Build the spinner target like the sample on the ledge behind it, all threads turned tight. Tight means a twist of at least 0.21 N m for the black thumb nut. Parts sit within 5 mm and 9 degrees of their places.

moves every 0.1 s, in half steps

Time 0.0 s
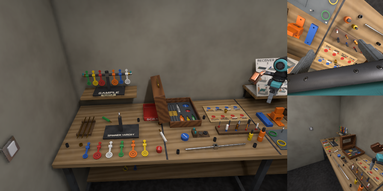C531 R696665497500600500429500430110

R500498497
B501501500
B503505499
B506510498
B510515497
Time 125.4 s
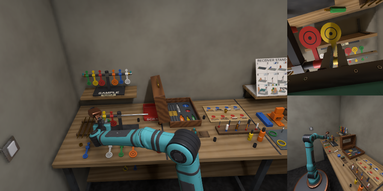C531 R421705509498520598400499498011

R504496499501500501515
hold
hold
hold
R502498496
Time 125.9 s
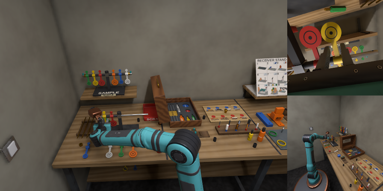C531 R421705509498519598400498498026

R503496489
R504492478
R506488465499502501500
R511480455497504503500
R521470449496508504500
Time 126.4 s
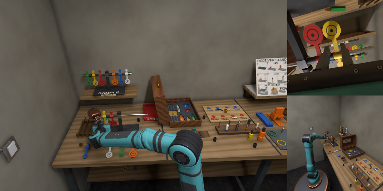C531 R421704504498520598400498499026

R533456447493512507507
R545444449491516508500
R557436462487522512500
R568432480484526515500
R575434503481530517500
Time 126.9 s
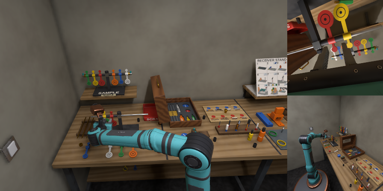C531 R430694494508526596401492510033

R581440521479532516500
R583452538478534517500
R582466555476534516500
R581478570476534516500
R579486579476534516500
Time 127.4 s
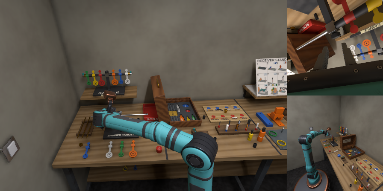C531 R449683503528546584410483539033

R580490584475534514500
R580492586475534514500
R578496584475532514500
R572504580476532516500
R565518573478534514500
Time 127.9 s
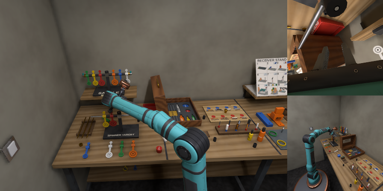C531 R466682522540566564425483564033

R556534565478534514500
R544556555478534514500
R532572544478534514500
R521590535478534514500
R513606529478534514500
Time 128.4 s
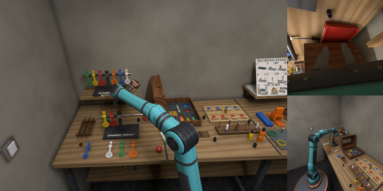C531 R476696535545580539447488584033

R510610523479532516500
R506606519481530515500
R505592514482528513500
R504578513485524511500
R504560510488518508500
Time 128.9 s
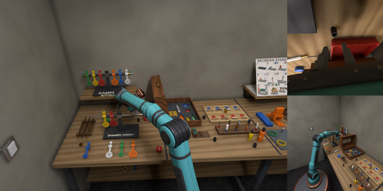C531 R477719540543589517469497595033

R501540507491512505500
R500522503
R501508501499504501500
hold
R501498499
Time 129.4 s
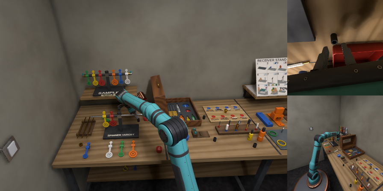C531 R477725541541591511475500597033

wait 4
R500498497
hold
hold
hold
R503504500
R506514500
R508528500
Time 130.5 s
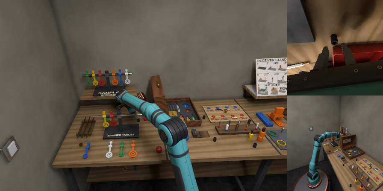C531 R477726541541591511475500597033

R511538501
R511542501
R510538499
R507528499
R504516499
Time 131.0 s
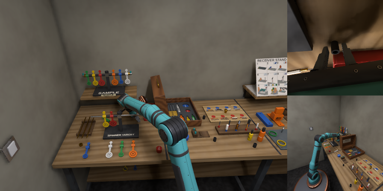C531 R479735541541591511475500597033

hold
hold
hold
R501498499500500500466
hold
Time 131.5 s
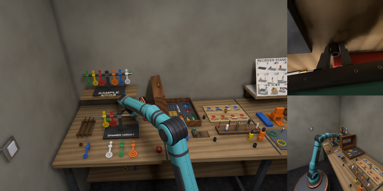C531 R479736541541591511475500597019

hold
hold
R500494497
R497490497500500503500
R492482497500500506500
R483476496498502510500
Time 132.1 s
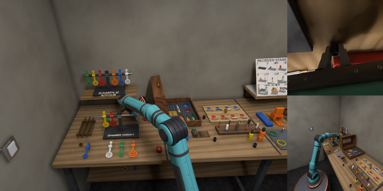C531 R479735541540591510475500597019

R473472497498504515500
R463472495497508521500
R453476496497510527500
R445482498495510534500
R439492504495510539500
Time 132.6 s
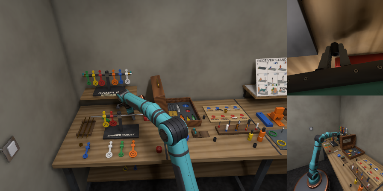C531 R469729541522597506481498598019

R436502506494512541500
R432510508495512542500
R430514509495512542500
R427512509495512542500
R426506510495512542500
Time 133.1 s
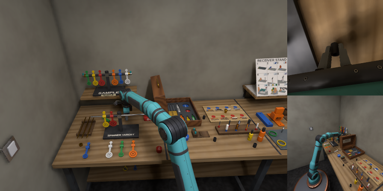C531 R453732543490600501491498600019

R423500510495510542500
R427498509495510539500
R436500506495510534500
R447504504496508528500
R460506504497506521500
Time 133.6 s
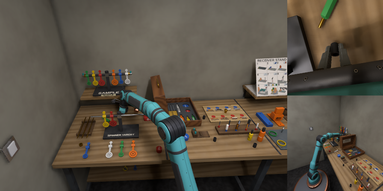C531 R438733545464593500499500600019

R472508501501504516500
R484508501501502510500
R493508498
hold
hold
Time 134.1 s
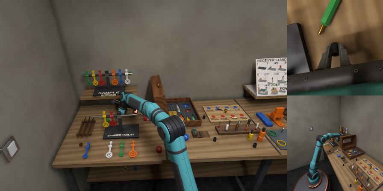C531 R435735546459591500500500600019

R501498499500500500510
R501498499500500500509
hold
hold
hold
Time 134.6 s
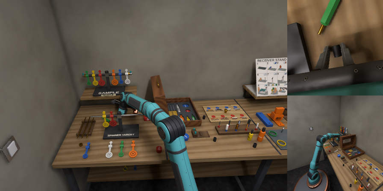C531 R435735546459591500500500600028

hold
hold
hold
hold
hold
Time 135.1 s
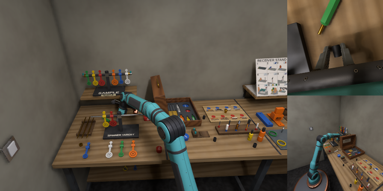C531 R435735546459591500500500600028

hold
hold
hold
hold
hold
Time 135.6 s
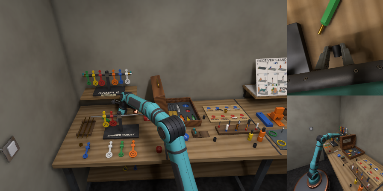C531 R435735546459591500500500600028

hold
hold
hold
hold
R504498499500498497503
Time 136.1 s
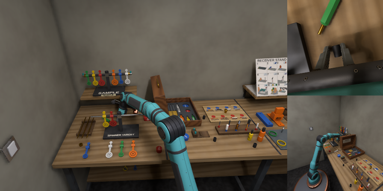C531 R435735546459591500500500600028

R507500499500494492500
R510500502501492489500
R508502503501492489500
hold
R503500500500496497500
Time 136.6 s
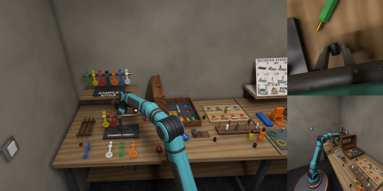C531 R436736546465594498496500600031

hold
R501496499500500500469
R500498497
hold
hold
R501496499
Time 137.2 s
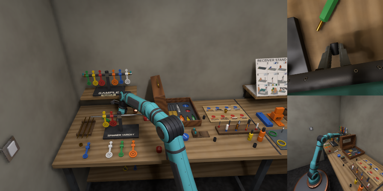C531 R436736546466594498495500600018

R500490497
R497482497
R490470492499502501500
R478462487496504501500
R463450480491508502500
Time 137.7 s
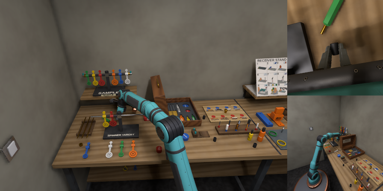C531 R434731545465594497497502600018

R445440472490510504500
R428432462487512506500
R413430454484514506500
R401432449483512508500
R394434448483508508500
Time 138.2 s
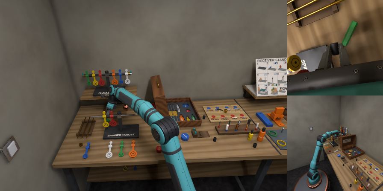C531 R418718537462592492506511599018

R390434446484502509500
R392436446484496509500
R403440442485490508500
R417444437486488505500
R440452430487488501500
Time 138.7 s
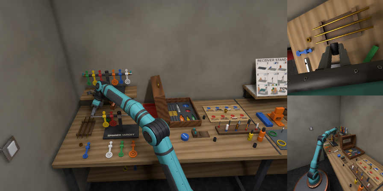C531 R393703524458588479501524597018

R460458426489488497500
R483470430490490492500
R498478435492494488500
R508486449493496490500
R512490462496498493500
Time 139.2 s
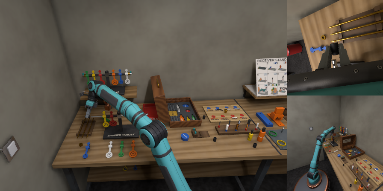C531 R389698509465589471498530595018

R510496481
R506498492499500499500
hold
hold
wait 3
R503494500
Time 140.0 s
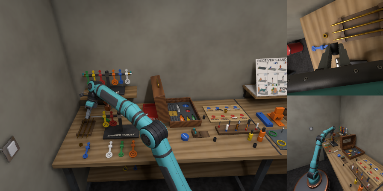C531 R390698508466589470498531595018

hold
hold
R504498499
hold
hold
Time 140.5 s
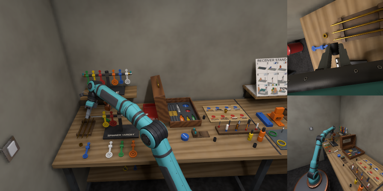C531 R390698508466589470498531595018

R508496500
R511496501
R521496500
R530496500501500499500
R541496501
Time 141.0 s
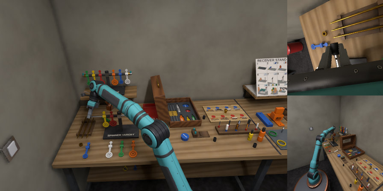C531 R394698508466589470498531595018

R547498501
R548498500
R545498500
R534496499
R523498501
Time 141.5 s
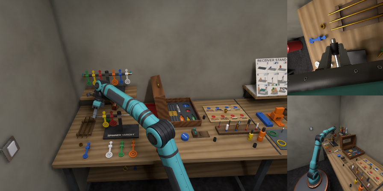C531 R402698508466590471498531595018

hold
hold
hold
R503496497500500500514
hold
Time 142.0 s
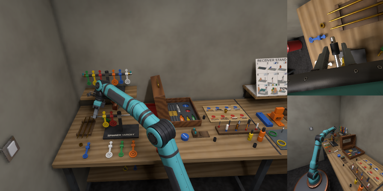C531 R404698508467590471498531595032

hold
hold
hold
R503490503
R504480504
R507466507
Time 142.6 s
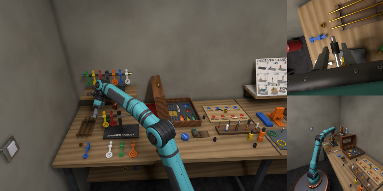C531 R404696509467590471498531595032

R511456506500498500500
R518450500503492500500
R525448489504486499500
R534452469507480499500
R542460454510474499500
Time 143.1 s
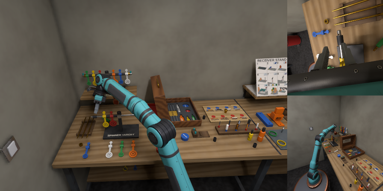C531 R408686506470591470490528596032

R553476436513468499500
R559490425516462497500
R562504420516458497500
R562514423517458498500
R563522430517458498500
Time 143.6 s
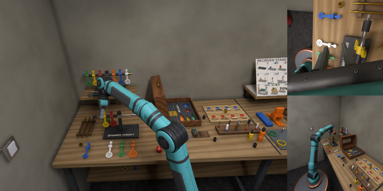C531 R421686490480594474461517591032

R563528435517458498500
R565534441516456497500
R565538447516456497500
R564540448516456497500
R564540448516458497500
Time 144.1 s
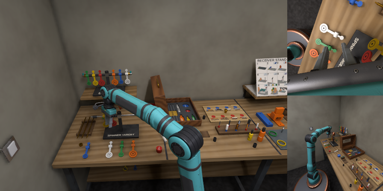C531 R434694478489597480436508576032

R564542448516458497500
R564540448517458498500
R562540450517456498500
R562540450516456499500
R561542451514456498500
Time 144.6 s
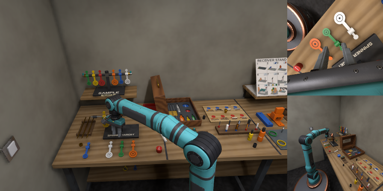C531 R448705465496600491412501548032

R558542454516458497500
R546544464516458497500
R534546478516458497500
R514548495514458498500
R500546508514462498500
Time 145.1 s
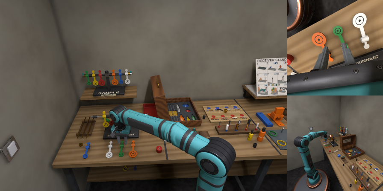C531 R456716460500600502401499516032

R488540519513468499500
R482534525510474499500
R482526525507480499500
R485518519504486499500
R492508510
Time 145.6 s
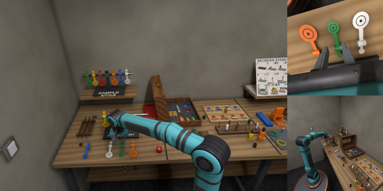C531 R452723465500600508400500498032

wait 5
R501498499
hold
hold
R500508500
R500520500
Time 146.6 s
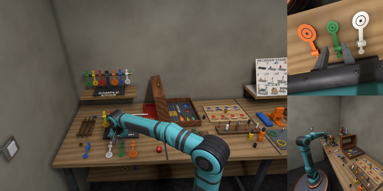C531 R452724465500600509400500498032

R499538501
R499550501
R499554501
R500548500
R500532500
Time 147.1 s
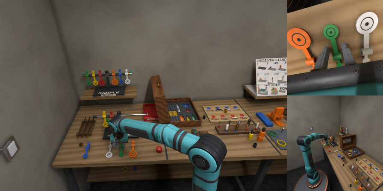C531 R451735466500600508400500498032

R501518499
R501508499
hold
hold
R503498500500500500467
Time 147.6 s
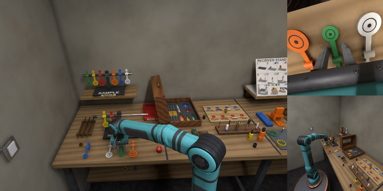C531 R451737466500600508400500498030

hold
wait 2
R501496499
R501490499
R500482500501500501500
R493472504504500502500
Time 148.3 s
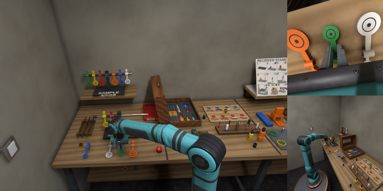C531 R451736466500600509400500498011

R484464509510500502500
R470456514517498501500
R456450520524498503500
R440448529532498503500
R427450536538498503500
